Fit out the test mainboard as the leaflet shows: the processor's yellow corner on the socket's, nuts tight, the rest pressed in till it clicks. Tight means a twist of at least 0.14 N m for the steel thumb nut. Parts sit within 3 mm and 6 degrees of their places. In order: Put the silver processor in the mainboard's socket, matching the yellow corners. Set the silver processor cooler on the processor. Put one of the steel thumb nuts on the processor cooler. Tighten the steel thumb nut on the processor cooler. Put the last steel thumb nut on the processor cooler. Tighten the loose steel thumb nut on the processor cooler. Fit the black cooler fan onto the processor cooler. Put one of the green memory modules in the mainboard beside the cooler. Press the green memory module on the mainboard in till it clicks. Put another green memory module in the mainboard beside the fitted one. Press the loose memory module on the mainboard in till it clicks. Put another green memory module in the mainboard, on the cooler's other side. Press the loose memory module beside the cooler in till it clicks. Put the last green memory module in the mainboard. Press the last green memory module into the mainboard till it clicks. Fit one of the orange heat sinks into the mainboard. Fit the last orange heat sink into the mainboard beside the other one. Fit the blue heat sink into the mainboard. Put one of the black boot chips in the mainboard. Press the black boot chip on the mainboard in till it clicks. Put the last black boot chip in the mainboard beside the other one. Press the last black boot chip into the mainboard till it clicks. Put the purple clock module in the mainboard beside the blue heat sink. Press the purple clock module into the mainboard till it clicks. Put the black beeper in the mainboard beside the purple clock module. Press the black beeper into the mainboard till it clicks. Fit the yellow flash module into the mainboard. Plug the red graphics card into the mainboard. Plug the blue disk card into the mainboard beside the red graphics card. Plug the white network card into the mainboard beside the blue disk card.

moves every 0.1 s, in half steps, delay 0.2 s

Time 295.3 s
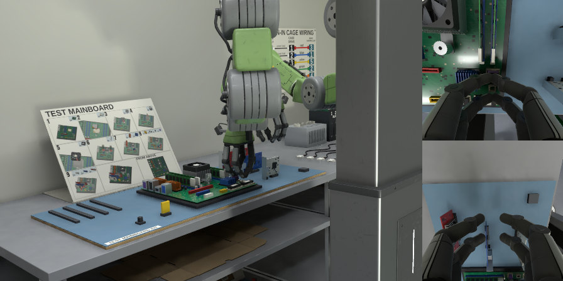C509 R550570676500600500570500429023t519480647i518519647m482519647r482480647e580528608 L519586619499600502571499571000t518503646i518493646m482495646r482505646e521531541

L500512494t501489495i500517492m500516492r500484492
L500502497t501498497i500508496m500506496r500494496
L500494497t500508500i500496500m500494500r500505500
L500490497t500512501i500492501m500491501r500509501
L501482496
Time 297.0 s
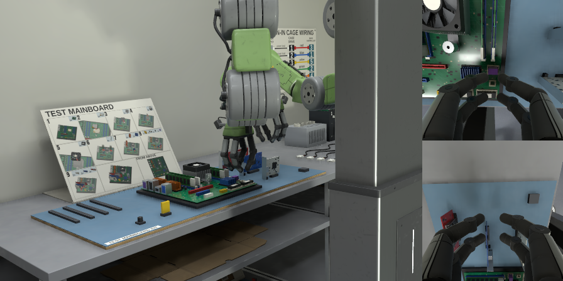C509 R550570676500600500570500429023t519480647i518519647m482519647r482480647e580528608 L519581618500600500570500571014t518515647i518486646m482485647r482515647e521528542

Re501488496 L500502497e499482499
Re501488496 Le499484499
Re500490497 Le499488499
Re500494497 Le499492499
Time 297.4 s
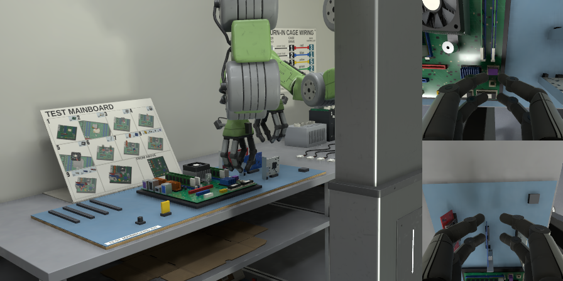C509 R550570676500600500570500429023t519480647i518519647m482519647r482480647e580526608 L519581619500600500571500571014t518515647i518486647m482485647r482515647e521524541

Re500496500 Le499494499
Re500498500 Le500496500
Re500498500 Le500498500
hold
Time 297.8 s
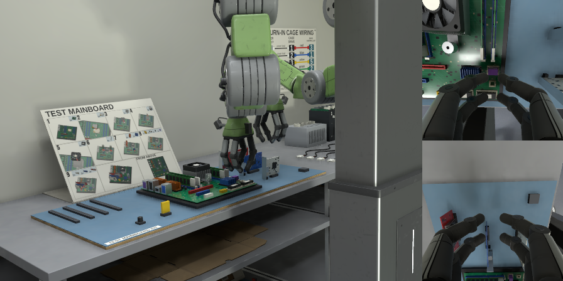C509 R550570676500600500570500429023t519480647i518519647m482519647r482480647e580524607 L519581619500600500570500571014t518515647i518486647m482485647r482515647e521522541

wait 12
R499498499 L499498499
R496498502 L496498502 B498500500
R493498504 L493500504 B495500500
R490498507 L489500509 B492500500
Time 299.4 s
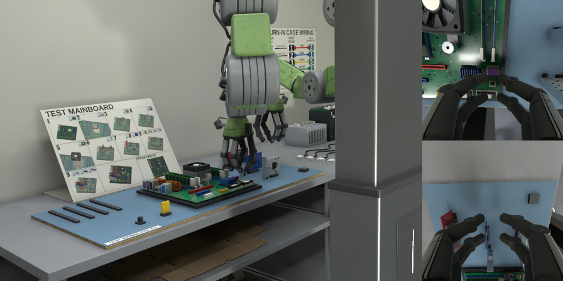C509 R550570676500600500570500429023t519480647i518519647m482519647r482480647e580524607 L519581619500600500570500571014t518515647i518486647m482485647r482515647e521522541

R487496510 L486498512 B489500500
R483496514 L483496514 B487500500
R481498517 L482496516 B486500499
R479498519 L479498519 B485500499
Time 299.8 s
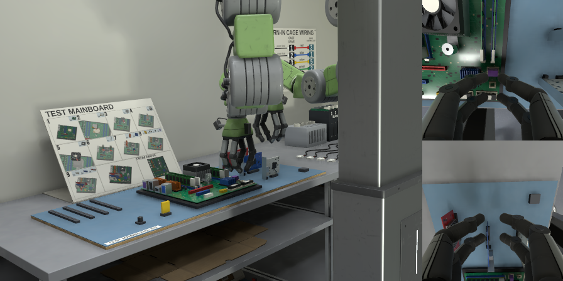C509 R550570677500600500570500429023t519480647i518519647m482519647r482480647e581523607 L519582619500600500570500571014t518515647i518486647m482485647r482515647e522522541

R478498520 L478500520 B485500499
R479498519 L478500520 B485500500
R481498517 L479498519 B486500500
R482498516 L482498516 B487500500
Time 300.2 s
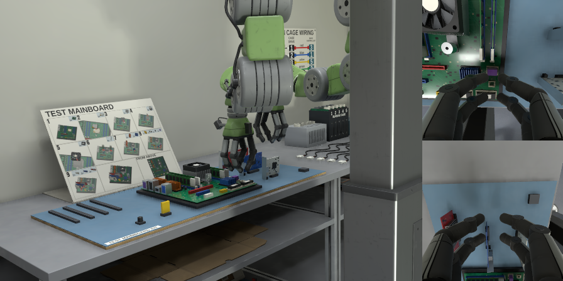C509 R550570677500600500570499429023t519480647i518519647m482519647r482480647e582522608 L519582619500600500571500571014t518515647i518486647m482485647r482515647e525521542

R485496513 L486496512 B489500500
R489496509 L489498509 B491500500
R493498504 L492500506 B494500500
R496498502
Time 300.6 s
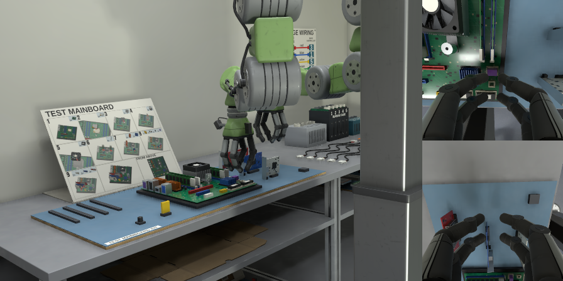C509 R550570677500600500570500429023t519480647i518519647m482519647r482480647e583520608 L519581619500600500571500571014t518515647i518486647m482485647r482515647e527519542

hold
R499500499
hold
hold
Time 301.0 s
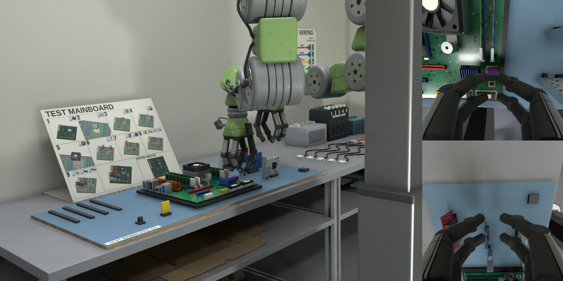C509 R550570676500600500570500429023t519480647i518519647m482519647r482480647e584520608 L519582619500600500571500571014t518515647i518486647m482485647r482515647e528519542

hold
R497492497 L498486493t500504500i500495500m500496500r500504500
R486488500 L494476489500498500500t500505500m500495500r500505500
R465490508 L475472468499494499500i500495500
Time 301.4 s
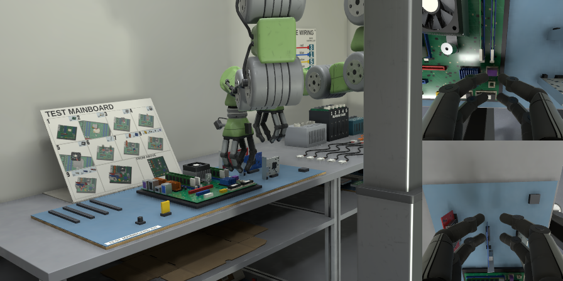C509 R550570677500600500570500429023t519480647i518519647m482519647r482480647e584520608 L519582619500600500571500571014t518515647i518486647m482485647r482515647e528519542

R442494514 L456474444497488497500
R416498519 L436482419496482496500i500499500
R400500523 L426488404496478496500
R407512522 L420494399494474494500
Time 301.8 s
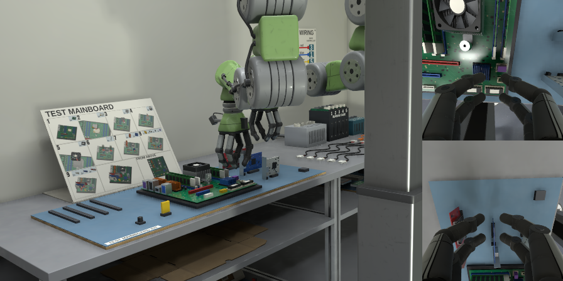C509 R543569679500600500570500429023t519480647i518519647m482519647r482480647e580518612 L515577613501600500567500574024t518520647i518480647m482481647r482520647e526518537

R427522516 L420498396494470494500
R459530508 L421500397493468493500
R483528503 L421500394494466492500
R496522499 L420500396494466492500
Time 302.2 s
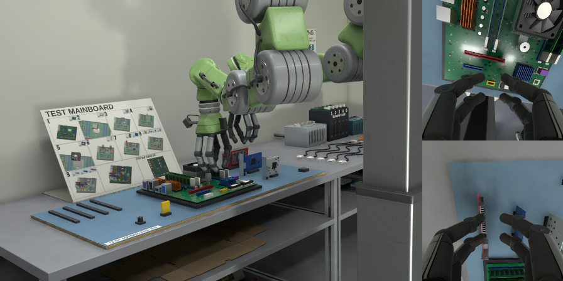C509 R525572683501600499570499429023t519480647i518519647m482519647r482480647e568513620 L499575594505600498553499585024t518520647i518480647m482480647r482520647e523519522

R500510497 L421500394494466492500
L420500396496466493500
R501500499 L420504396496468493500
L418510397496470493500
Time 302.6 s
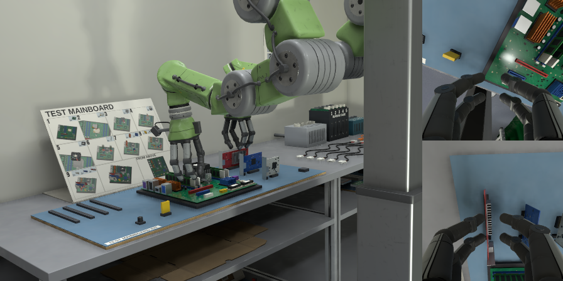C509 R523577684500600500570500429023t519480647i518519647m482519647r482480647e567514621 L483575573512599498531498595024t518520647i518480647m482480647r482520647e522519512

L423520401496472493500
L434534415496478496500
L449546432497484497500
L471546458499490499500
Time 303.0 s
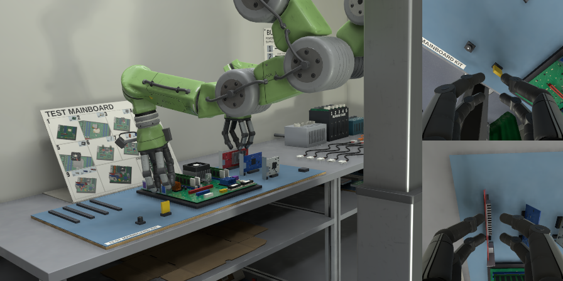C509 R523577684500600500570500429023t519480647i518519647m482519647r482480647e567514620 L467577552518598499510499599024t518520647i518480647m482480647r482520647e519518508

L487540479500494500500
L498526493
L501514496499498501500
L501504499
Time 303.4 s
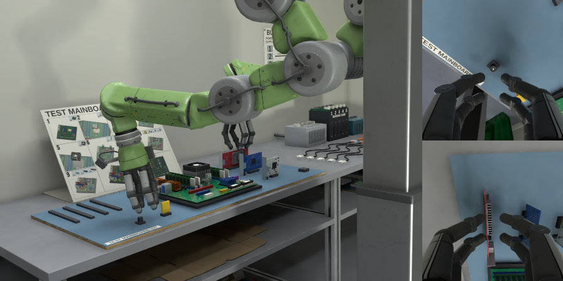C509 R523577684500600500570500429023t519480647i518519647m482519647r482480647e567514620 L459586543521598500502499600024t518520647i518480647m482480647r482520647e515522507

hold
L501500499
hold
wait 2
L503498500
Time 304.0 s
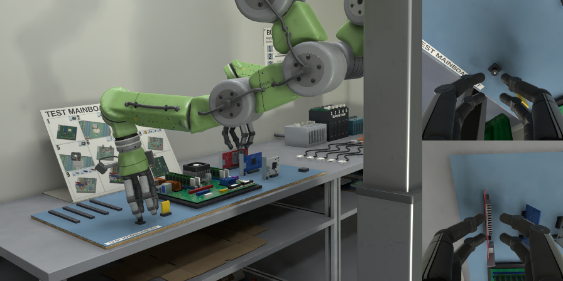C509 R523577684500600500570500429023t519480647i518519647m482519647r482480647e567514620 L459588543520598500501500600024t518520647i518480647m482480647r482520647e515523507

R504500498
hold
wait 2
L501508501
L500516503
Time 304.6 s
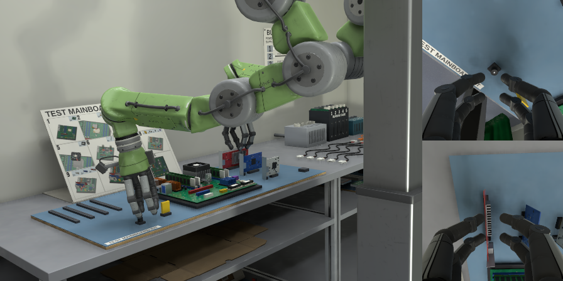C509 R523577684500600500570500429023t519480647i518519647m482519647r482480647e567514620 L459588543520598500501500600024t518520647i518480647m482480647r482520647e516523507

R501498499 L500518503
L500516500
L501512499
L501504499
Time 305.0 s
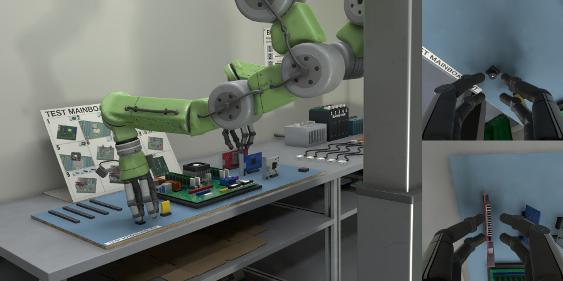C509 R523577684500600500570500429023t519480647i518519647m482519647r482480647e567514620 L459591544520598500501500600024t518520647i518480647m482480647r482520647e515524507

L501500499
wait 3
Lt500495500i500505500m500505500r500495500
hold
Lt500495500i500505500m500505500r500495500
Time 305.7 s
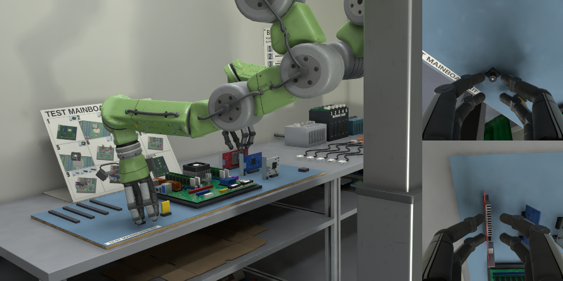C509 R523577684500600500570500429023t519480647i518519647m482519647r482480647e567514620 L459592544520598500501500600024t518520647i518480647m482480647r482520647e515525507

Lt500495500i500505500m500505500r500495500
Lt500495500i500505500m500505500r500495500
Lt500494500i500506500m500505500r500495500
Lt500496500i500507500m500505500r500495500
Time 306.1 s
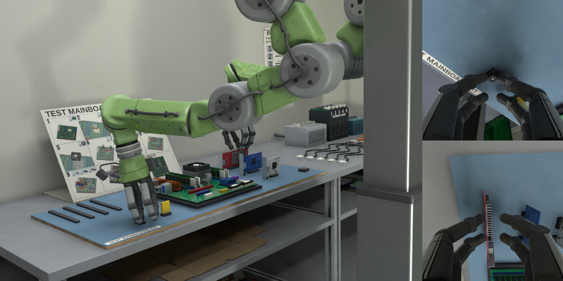C509 R523577684500600500570500429023t519480647i518519647m482519647r482480647e567514620 L459592544520598500501500600013t518513647i518485647m482487647r482514647e515525507

Lt500500499i500503499m500505500r500495500
Lt500500499m500505500r500495500
Lt500494498i500509497m500504498r500496498
Lt500488496i500516494m500510495r500490495
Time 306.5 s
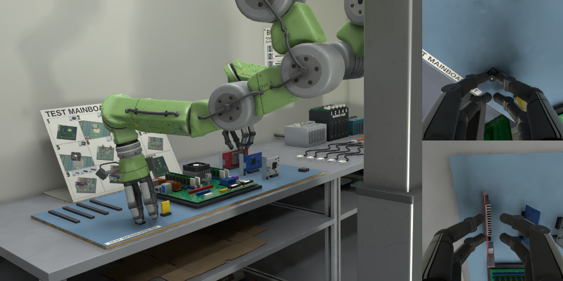C509 R523577684500600500570500429023t519480647i518519647m482519647r482480647e567514620 L459592543520598500501500600011t518512647i518486648m482492647r482508647e515525507

Lt500484493i500523490m500517490r500483490
Lt500483492i500524488m500517490r500483490
hold
hold
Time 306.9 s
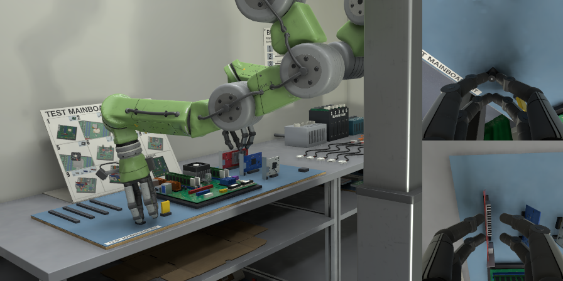C509 R523577684500600500570500429023t519480647i518519647m482519647r482480647e567514620 L459592544520598500501500600009t518511647i518486648m482495645r482505645e515525508

L501498499i500525489m500516492r500484492
L501492499
L501482499
L506466503t500485493i500522490m500514493r500486493
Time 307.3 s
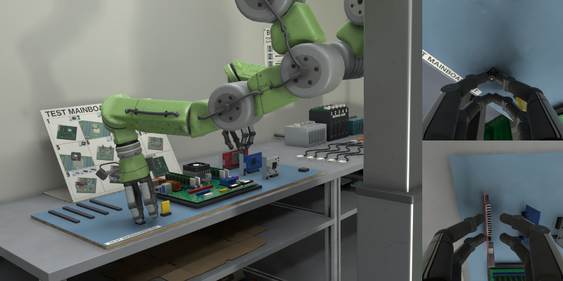C509 R523577684500600500570500429023t519480647i518519647m482519647r482480647e567514620 L459592544520598500501500600009t518511647i518486648m482495645r482505645e515525508

L513448510t500485493i500524488m500516492r500484492e504492501
Re497500503 L532446525t500489495i500518492m500511495r500489495e510504504
L551448551t500488495i500520491m500513494r500487494e514502508
L568460573t500486494i500522490m500515493r500485493e517498511
